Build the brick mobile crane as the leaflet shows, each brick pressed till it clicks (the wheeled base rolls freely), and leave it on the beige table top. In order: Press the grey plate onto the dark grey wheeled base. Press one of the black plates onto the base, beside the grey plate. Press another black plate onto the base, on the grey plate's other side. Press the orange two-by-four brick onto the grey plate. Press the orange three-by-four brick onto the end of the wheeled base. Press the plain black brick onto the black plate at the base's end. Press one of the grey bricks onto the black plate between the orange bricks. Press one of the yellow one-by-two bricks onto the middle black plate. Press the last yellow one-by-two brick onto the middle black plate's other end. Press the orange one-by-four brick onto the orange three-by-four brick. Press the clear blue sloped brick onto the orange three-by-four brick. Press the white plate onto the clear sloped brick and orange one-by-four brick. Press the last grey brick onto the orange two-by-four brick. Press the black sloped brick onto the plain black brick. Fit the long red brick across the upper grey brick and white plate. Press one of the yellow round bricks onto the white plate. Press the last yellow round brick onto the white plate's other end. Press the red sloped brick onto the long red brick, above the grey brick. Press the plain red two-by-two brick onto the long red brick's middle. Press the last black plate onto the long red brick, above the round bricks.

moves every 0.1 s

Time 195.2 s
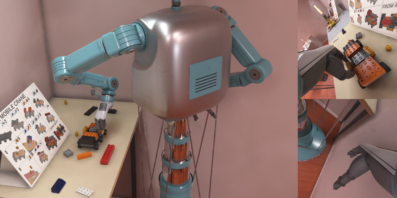C527 R573751684541591495422538551096t515488623i521606624m504606625e621664634 L443735626499600500519500598017t515476624i515431625m506456563e411650607

L500495500t500502500i500497500
L500490500t500504500i500497500
L500486500i500497500m500500502
L500485500i500498500m500500506
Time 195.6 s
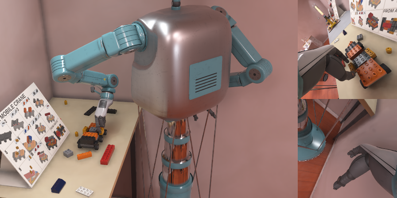C527 R573751684541591495422537551096t515488623i521606624m504606625e621664634 L443730626499600500519500598022t515479624i515427625m506456564e410648606

L500486500t500502500i500498500m500500508
L500491500
Lm500500505
Lm500500504
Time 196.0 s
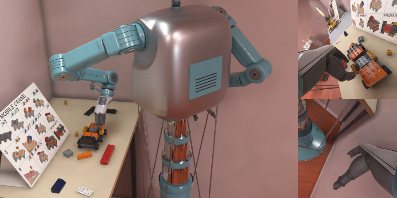C527 R573751684541591495422537551096t515488623i521606624m504606625e621664634 L443727626499600500519500598024t515480624i515426625m506457572e409646605

hold
hold
Lt500496500i500504500
hold
Li500504500
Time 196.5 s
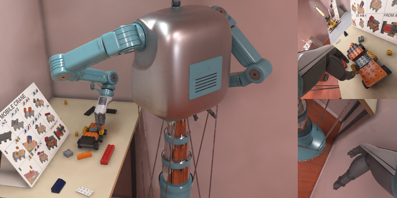C527 R573751684541591495422537551096t515488623i521606624m504606625e621664634 L443727626499600500519500598020t515477624i515429625m506457574e409646605

Lt500497500i500504500
Lt500497500i500504500
Li500504500
Lt500497500i500504500
